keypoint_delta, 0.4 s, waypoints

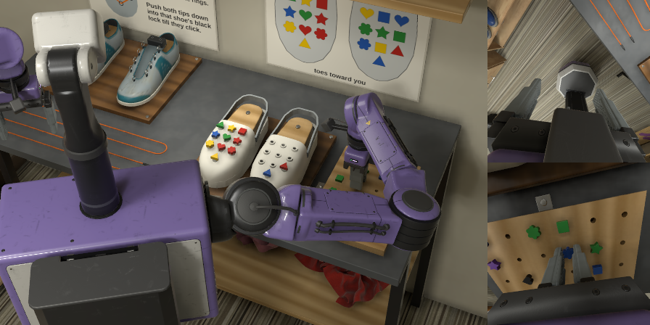R 217 1245 1202, 0 100 0, 44 0 90, 18. L -498 1016 1160, 0 100 0, 99 0 15, 94. Base. Camera 1263, -3 70 71, 100 4 0

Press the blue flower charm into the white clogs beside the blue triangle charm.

R472434503508500516493500484 L499500500 B501500500
